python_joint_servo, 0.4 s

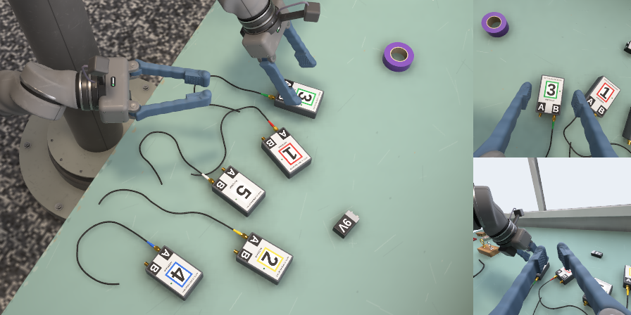R joints 3 14 -19 123 -140 49 -44, 521 1 203, 63 77 -9, 77 -63 0, 19. L joints 79 38 -100 110 78 -101 -44, 569 194 78, 45 21 -87, 43 -90 0, 74. Camera 952 -343 1081, -31 31 -90, 69 72 1
right.servo_j([0.060, 0.244, -0.326, 2.148, -2.441, 0.856, -0.762])
right.gripper.move(0.019)
left.servo_j([1.385, 0.666, -1.748, 1.923, 1.358, -1.764, -0.770])
left.gripper.move(0.074)

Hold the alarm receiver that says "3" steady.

right.servo_j([0.062, 0.245, -0.326, 2.146, -2.438, 0.856, -0.764])
left.servo_j([1.350, 0.658, -1.755, 1.891, 1.308, -1.727, -0.788])
